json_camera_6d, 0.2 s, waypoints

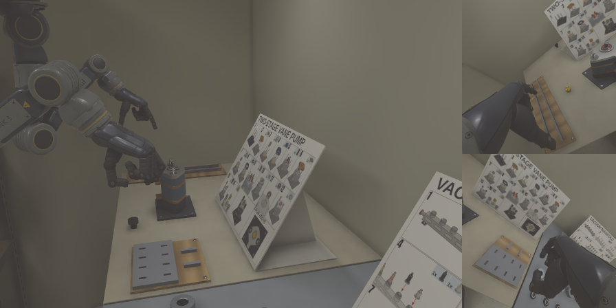R -182 66 723, 2 96 28, 97 -8 21, 16, tips 17 25 106, 17 69 108, 6 43 74, -10 40 66, -21 39 59. L -320 -91 1284, 3 96 27, -97 9 -21, 72, tips 15 12 123, 15 -106 123, 6 -44 74, -10 -40 66, -22 -39 59. Base. Camera 1308, -2 -96 -27
{"right": {"position": [-0.182, 0.066, 0.723], "rotation": [-0.228, -0.263, 0.937, 0.973, -0.082, 0.214], "gripper": 0.016, "thumb": [0.017, 0.025, 0.106], "index": [0.017, 0.069, 0.108], "middle": [0.006, 0.043, 0.074], "ring": [-0.010, 0.040, 0.066], "little": [-0.021, 0.039, 0.059]}, "left": {"position": [-0.320, -0.091, 1.284], "rotation": [0.226, 0.261, -0.939, -0.974, 0.091, -0.210], "gripper": 0.072, "thumb": [0.015, 0.012, 0.123], "index": [0.015, -0.106, 0.123], "middle": [0.006, -0.044, 0.074], "ring": [-0.010, -0.040, 0.066], "little": [-0.022, -0.039, 0.059]}, "base": [0.000, 0.000, 0.000]}

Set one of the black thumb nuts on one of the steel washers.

{"right": {"position": [-0.183, 0.066, 0.722], "rotation": [-0.228, -0.263, 0.937, 0.973, -0.082, 0.214], "gripper": 0.016, "thumb": [0.017, 0.025, 0.106], "index": [0.017, 0.069, 0.108], "middle": [0.006, 0.043, 0.074], "ring": [-0.010, 0.040, 0.066], "little": [-0.021, 0.040, 0.059]}, "left": {"position": [-0.321, -0.091, 1.283], "rotation": [0.226, 0.260, -0.939, -0.974, 0.090, -0.210], "gripper": 0.072, "thumb": [0.016, 0.012, 0.123], "index": [0.015, -0.106, 0.123], "middle": [0.006, -0.044, 0.074], "ring": [-0.010, -0.040, 0.066], "little": [-0.021, -0.039, 0.059]}, "base": [0.004, 0.001, 0.000]}
